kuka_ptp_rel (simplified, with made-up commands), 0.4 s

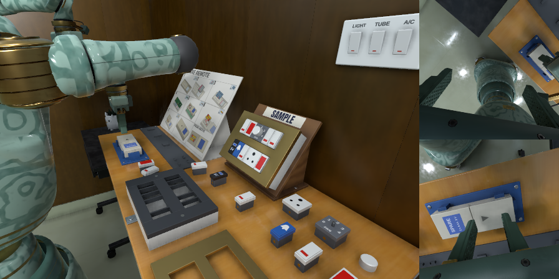R joints 108 21 -99 114 121 -98 -26, 416 -40 82, 1 -1 -100, 51 86 0, 39. L joints 146 40 -106 118 158 -106 106, 400 153 278, 0 0 -100, 0 -100 0, 110. Torso joints 234. Base. Camera -83 -686 350, 80 46 -38, 50 -87 0

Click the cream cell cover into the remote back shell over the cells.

R: PTP_REL {A1 7.63, A2 1.93, A3 2.43, A4 6.16, A5 8.17, A6 -1.20, A7 3.99}
R: GRIP(110.0)
L: PTP_REL {A1 -0.06, A2 -0.02, A3 -0.02, A4 -0.04, A5 -0.05, A6 0.02, A7 -0.03}
